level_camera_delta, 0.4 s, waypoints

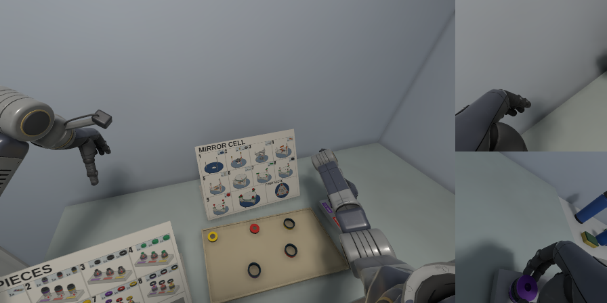R 442 654 498, 0 100 0, 98 0 -17, 30, tips 14 22 124, 24 67 125, 7 66 125, -11 43 56, -22 42 51. L -332 352 383, 0 100 0, 24 0 -97, 96, tips 15 12 123, 21 -106 124, 4 -106 125, -13 -107 122, -28 -104 102. Base. Camera 716, 0 63 78, 100 0 0

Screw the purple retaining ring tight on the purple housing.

R498501502499542499485t505517496i499492498m500492497r500500500l500500500 L500500500 B500500500
